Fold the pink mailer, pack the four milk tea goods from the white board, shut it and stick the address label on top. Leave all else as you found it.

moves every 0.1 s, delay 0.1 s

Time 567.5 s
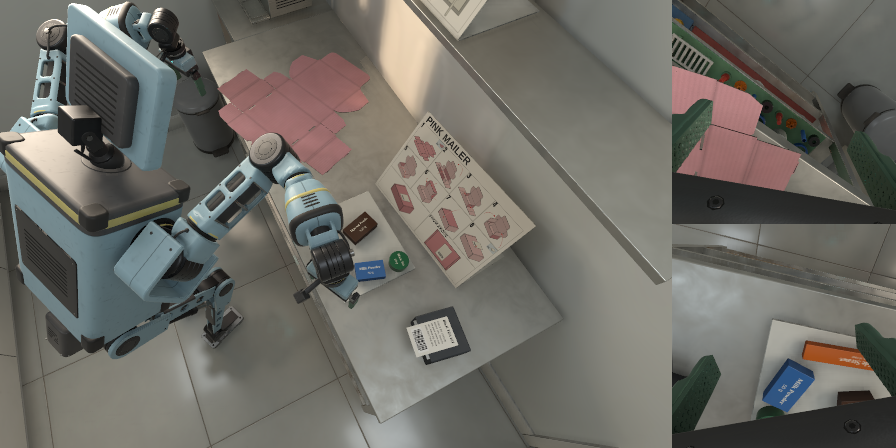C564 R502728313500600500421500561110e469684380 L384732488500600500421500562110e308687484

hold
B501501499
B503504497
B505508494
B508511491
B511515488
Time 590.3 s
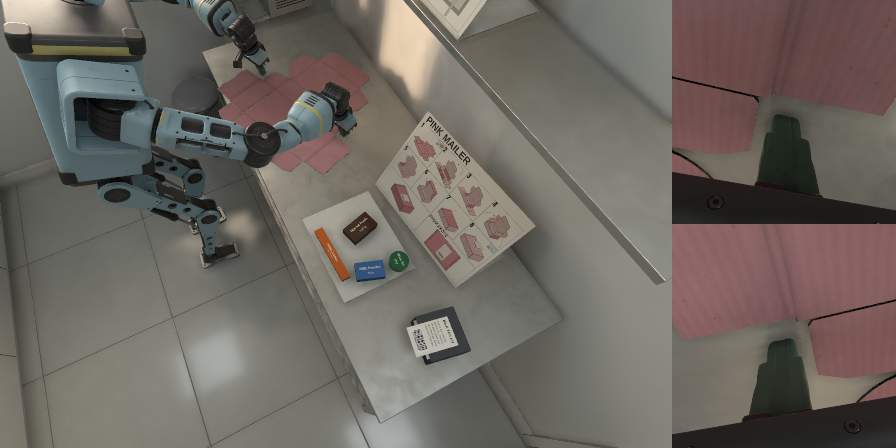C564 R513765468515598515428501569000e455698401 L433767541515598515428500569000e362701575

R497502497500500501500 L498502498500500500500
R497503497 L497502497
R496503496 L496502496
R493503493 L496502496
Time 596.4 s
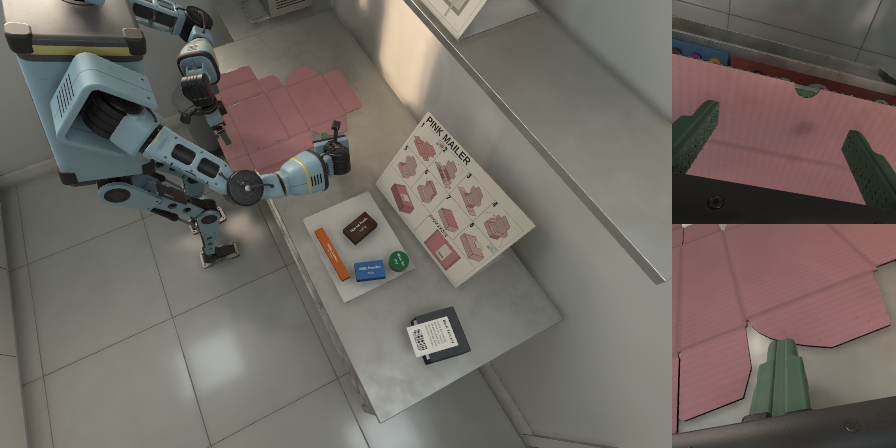C564 R495760462476550583596500527000e442714378 L405762464508600504456500590100e386713537

L501516498
L501512500
L501510501
L502510501
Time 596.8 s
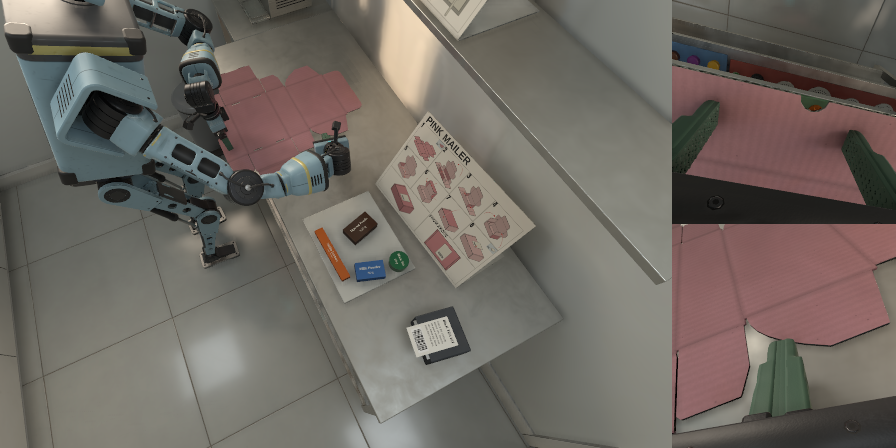C564 R495761462476550583596500528000e442714379 L406768463508600504456500590100e385715536

L501507501
hold
hold
R496500509501498501500
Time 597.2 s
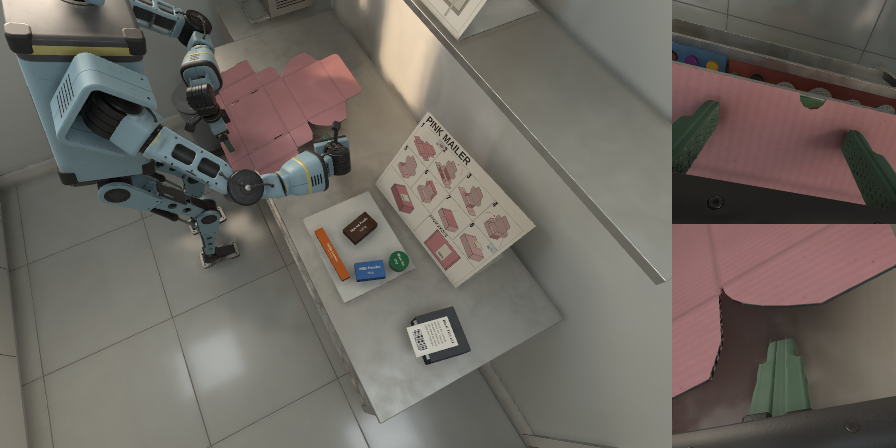C564 R495761462476550583596500528000e442714379 L406770463508600504456500590100e384715536

R493501518503495501500
R491501523504494501500
R491501521503495501500
R490501521503495502500
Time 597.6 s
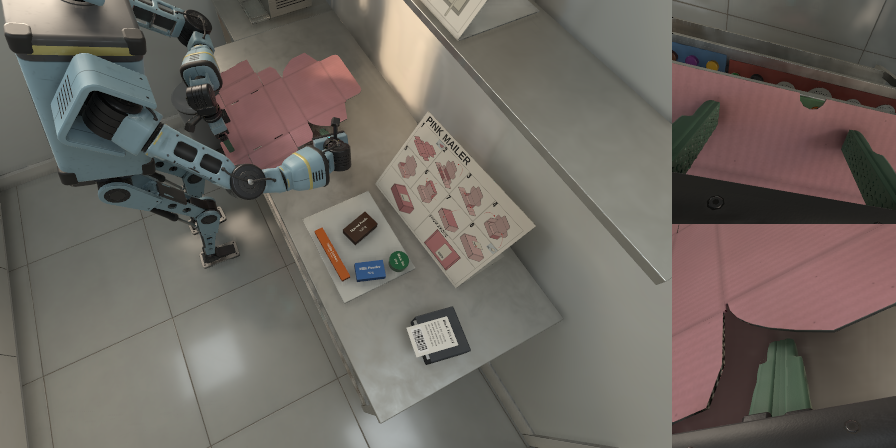C564 R492761469470546584594500534000e444715387 L406770463508600504456500590100e384715536

R491501519503495502500 L500500500
R495501512502497501500 L500493500
L501484501
L506475503503500494500
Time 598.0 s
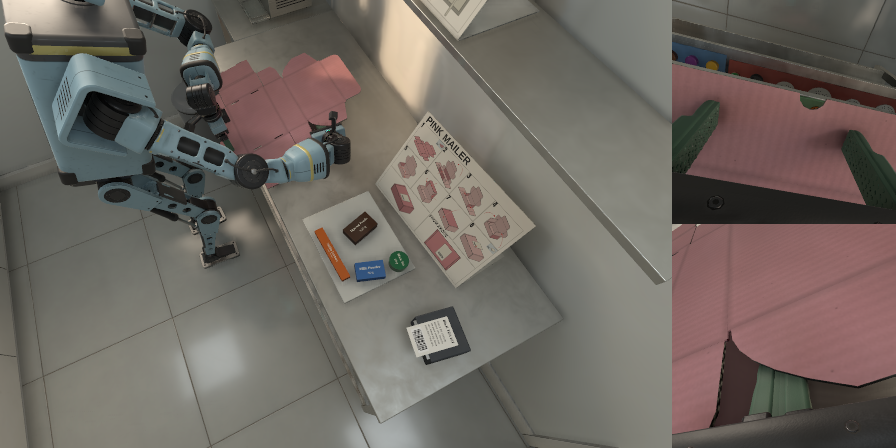C564 R489761476464542583592500539000e444715393 L406768463508600504456500590100e385714536

R500500500 L511471507506500488500e519474502
R500500500 L516476515507500485500e523462507
L519486524508500485500e520459511
L521494530508500484500e513466513
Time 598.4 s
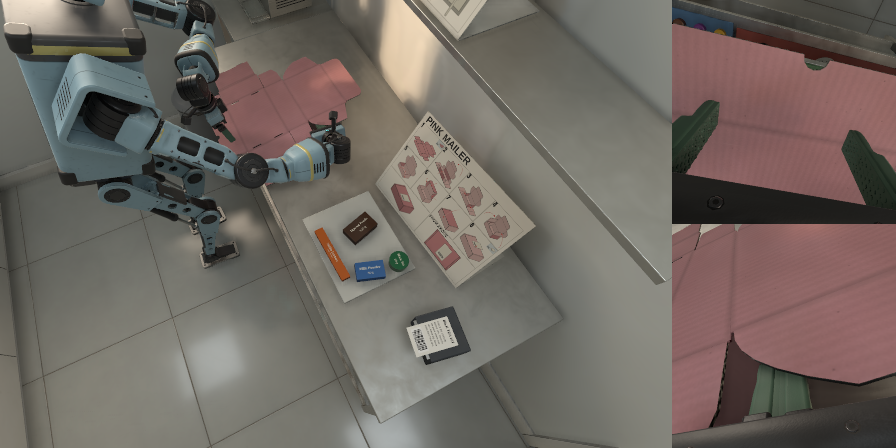C564 R489761476465542583592500539000e444715393 L412758468526596512456500590100e394700539

L523497533508500483500e506475514
L522499534508500484500e505476512
L522499533508500484500e505478510
L521503532508500484500e501488508
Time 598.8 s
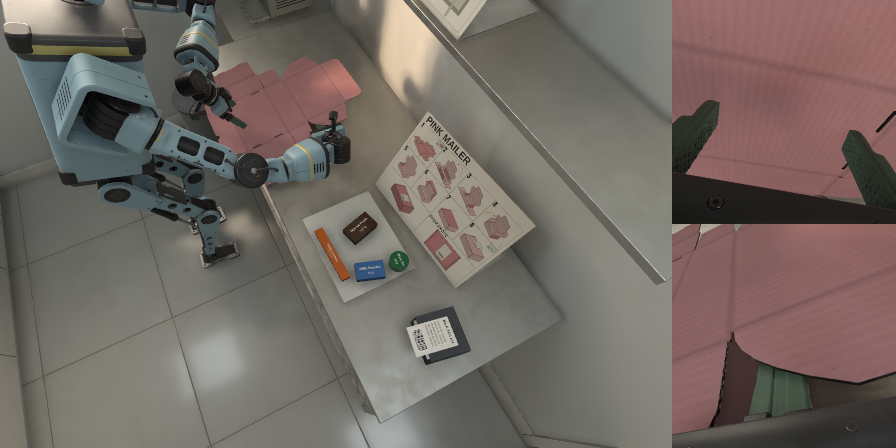C564 R489761476464542583592500539000e444715393 L421757483549584523456500590100e396689545

L519508529508500486500
L511516517505500491500
L503522505502500496500
L500522500
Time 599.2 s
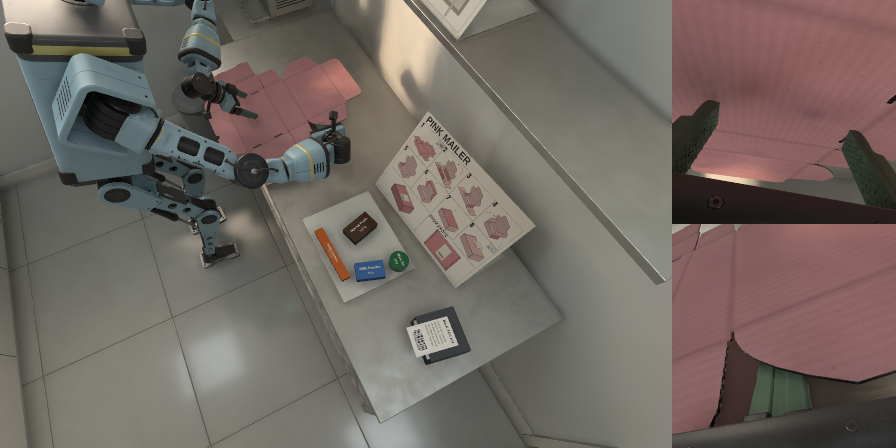C564 R489761476465542583592500539000e444715393 L428760492562573530456500590100e395689546

L500518500
L499514499
hold
hold
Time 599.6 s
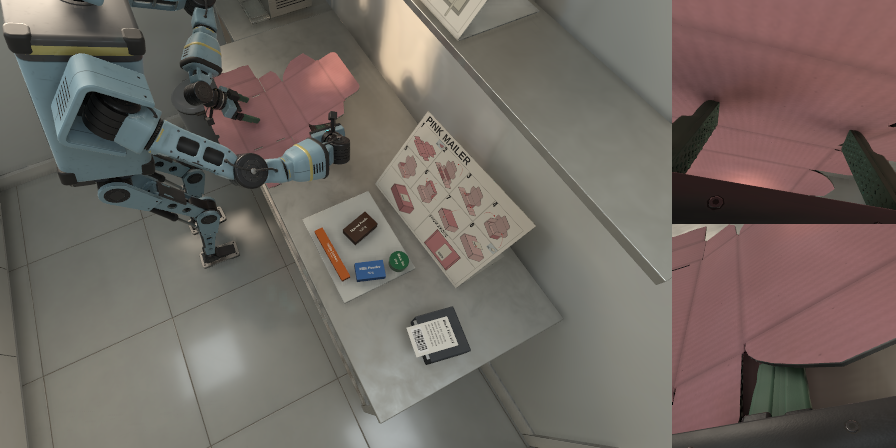C564 R489761475465542583592500539000e444715393 L428765492564570532456500590100e395692544

hold
R496484497506499502500
R490470494512497505500
R484468490513497506500
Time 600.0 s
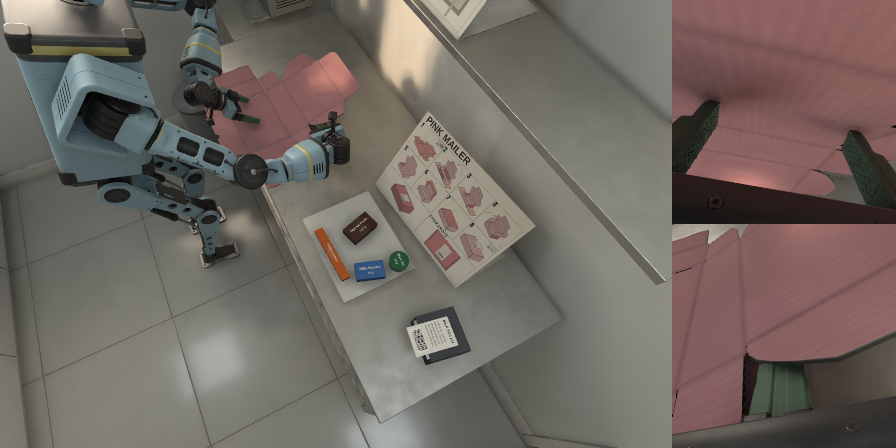C564 R487757474463537585592500540000e443716389 L428765492564570532456499590100e395692544

R480471488512497506500
R477476486508497504500
R475480484504496502500
R472485483501496501500
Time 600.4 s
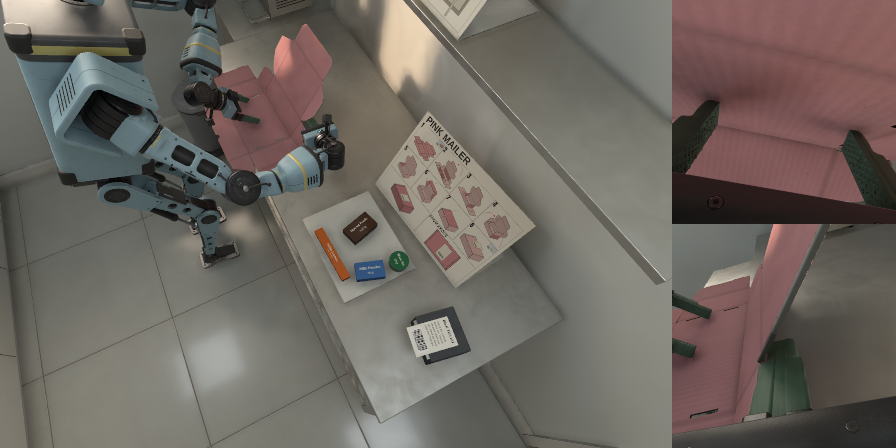C564 R478746469457522588590500544000e437719377 L428765492564570532456499590100e395692544

R470490483500497501500
R468496483500497500500
R469501484501497500500
R474504487
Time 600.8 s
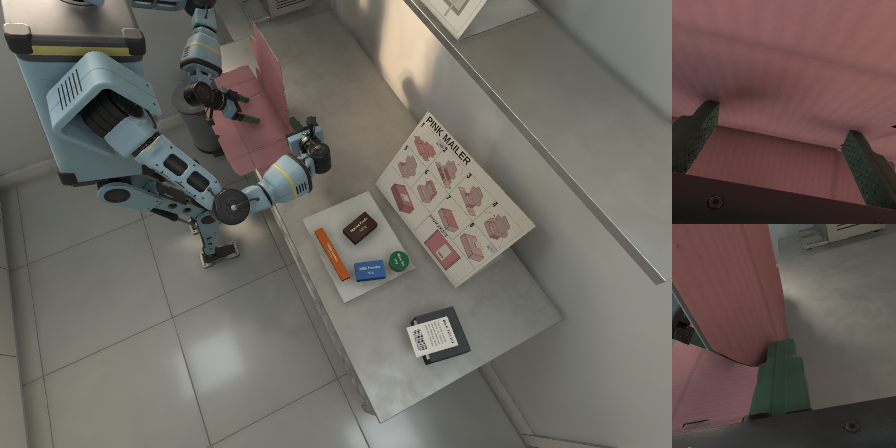C564 R464742462454521586588499547000e430720363 L428765492564570532456499590100e395692544

R480505490500498501500
R489504494
hold
hold
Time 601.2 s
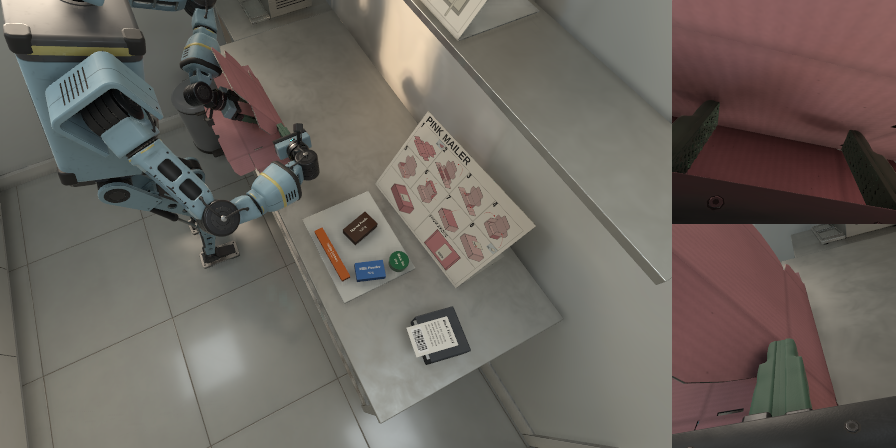C564 R457744458452521586587500549000e427720359 L428765492564570532456499590100e395692544

R500500501
R503500502500500500500
R517497507500501500500
R533496514
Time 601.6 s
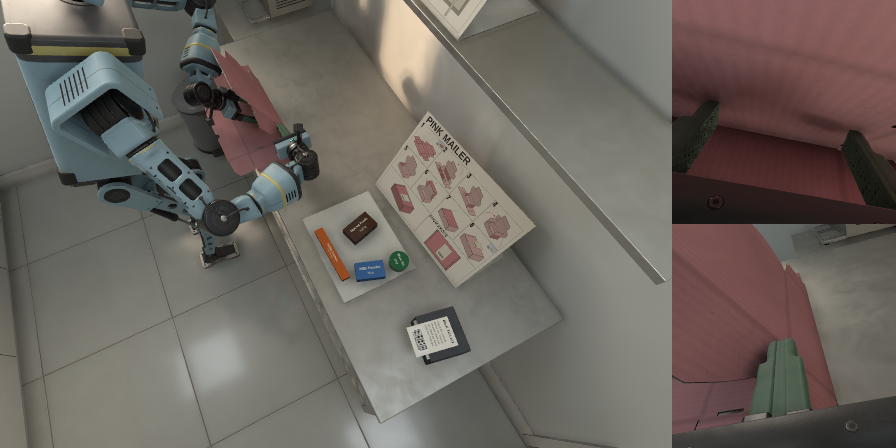C564 R460743459453520586588500548000e428720361 L428765492564570532456499590100e395692544

R540500518500502500500
R540506520499503500500
R537513520499504500500
R535519519498504499500 L498509501
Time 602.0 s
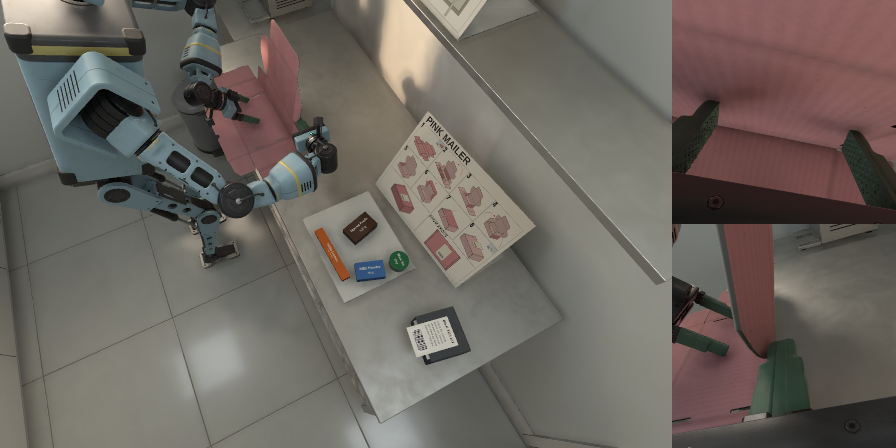C564 R477745467456521587589500545000e438719377 L428765492564570532456499590100e395692544

R530523513494505497500 L498497501497499502500
R525523504491505496500 L497484500495497502500
R520514487491506496500 L495478497492492500500
R517505472493507497500 L490483495489488499500e502491501
